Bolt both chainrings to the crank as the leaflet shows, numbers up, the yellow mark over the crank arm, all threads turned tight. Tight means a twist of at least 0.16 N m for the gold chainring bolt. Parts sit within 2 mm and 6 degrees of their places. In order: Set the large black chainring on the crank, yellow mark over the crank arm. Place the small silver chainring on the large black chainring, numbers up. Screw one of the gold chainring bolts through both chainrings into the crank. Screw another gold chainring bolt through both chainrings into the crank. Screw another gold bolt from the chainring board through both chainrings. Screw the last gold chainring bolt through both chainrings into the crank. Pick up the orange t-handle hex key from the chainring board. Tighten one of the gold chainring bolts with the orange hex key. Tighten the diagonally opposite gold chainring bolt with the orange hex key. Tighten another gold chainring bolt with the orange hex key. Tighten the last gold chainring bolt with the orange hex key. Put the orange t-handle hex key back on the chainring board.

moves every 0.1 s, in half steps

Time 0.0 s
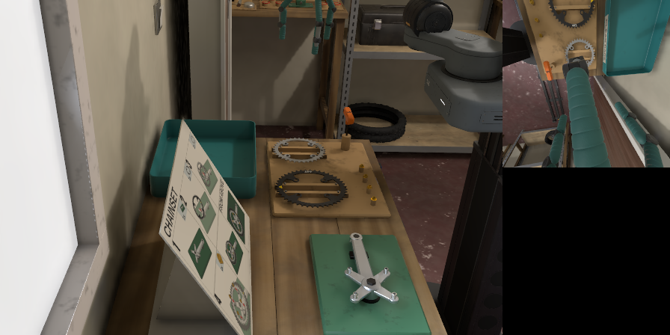C530 R541620628496600505423501436128e600533632

hold
B500503500
B500512500
B500524500
B500536500
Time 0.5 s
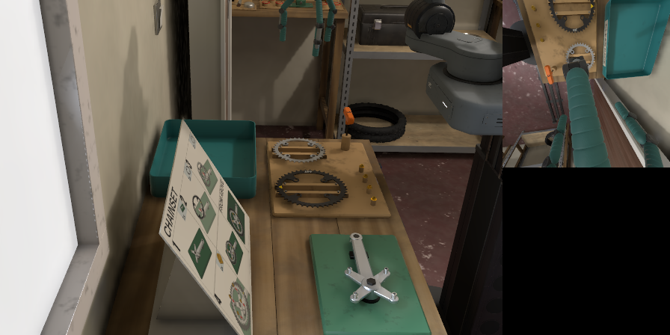C530 R541620622496600505423500436128e600533627

B500546501
B500554501
B501560500
B501563500
B500564500
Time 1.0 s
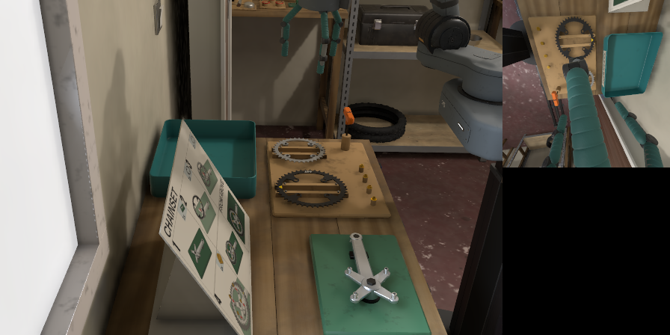C530 R541620590496600505423501436128e600533597

B500563501
B500560501
B501554500
B501546500
B500536500
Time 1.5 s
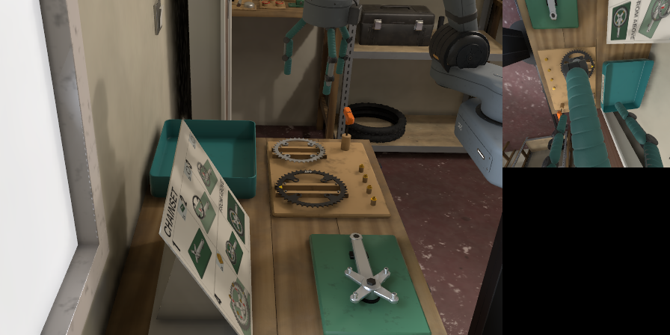C530 R541620559496600506423501436128e600533565

B500526500
B500514500
hold
hold
hold
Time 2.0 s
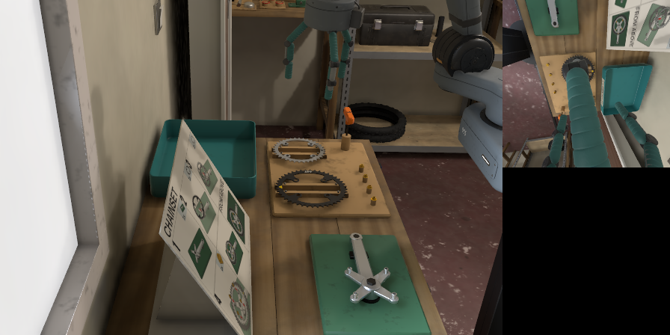C530 R541620555496600505423501436128e600533558

hold
hold
hold
hold
R486506499498512500460
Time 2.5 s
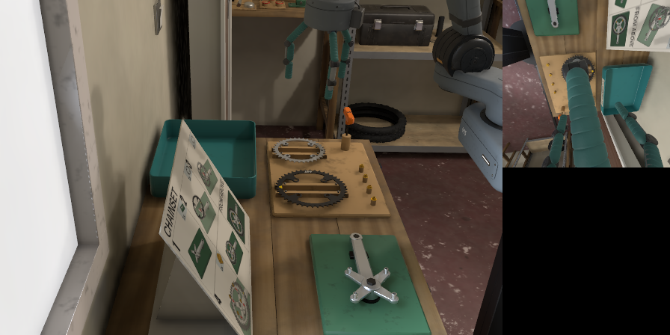C530 R541620555496600505422500437128e600533558

R473514495498526500460
R471528482498546502460
R481536472496562501460
R513532468496572501460
R539526469496576501460
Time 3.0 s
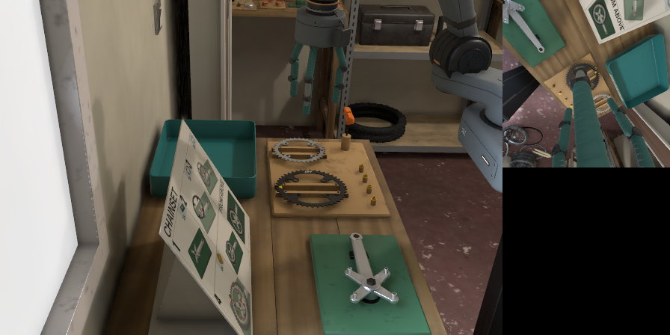C530 R538628548499600504401499485092e593534555

R546530473496574501460
R538536481494570499460
R520538490496556499463
R507534497498540500500
R502528498498524500500
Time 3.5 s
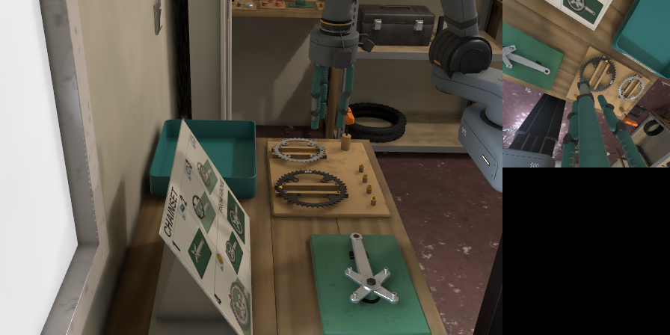C530 R545637545500600502407499536046e595534554

R502520500498514500500
R502512500498508500500
R500506500500506500500
R498504500
hold
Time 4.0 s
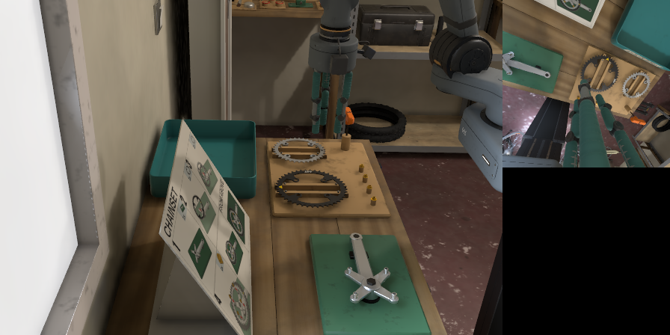C530 R545640545500600501409499542041e594534554

R500500500
hold
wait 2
R500502500
R500506500e499508504
R500516500e499518504
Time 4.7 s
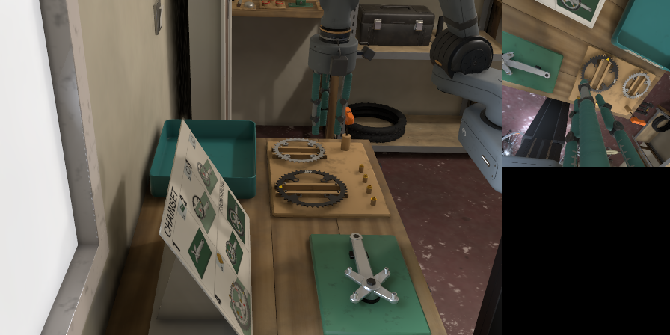C530 R545641545500600501409499542041e594535554

R500528500e500530500
R500540500e500538500
R500548500e496542499
R500548500e496542499
R500546500e498542500
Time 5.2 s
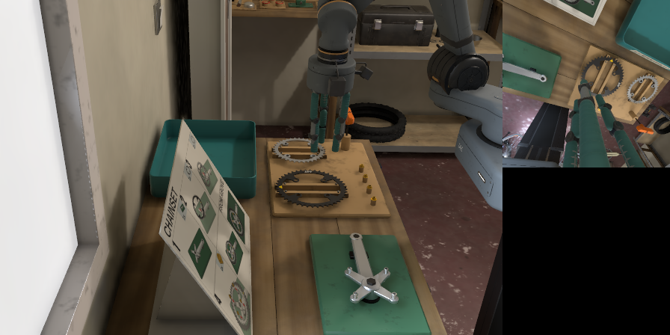C530 R545653545500600501409499542041e593545554

R500542500e500540500
R500536500e500538500
R500536500e500538500
R500538500e500538500
R500536500e500538500
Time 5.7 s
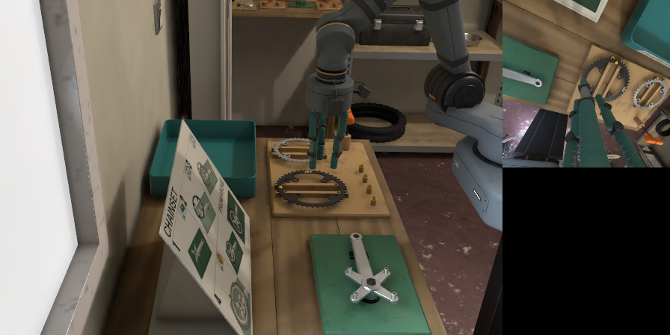C530 R545663545500600501409499542041e593556554

R500538500e500538500
R500536500e500538500
R500538500e500538500
R500538500e500538500
R500536500e500538500
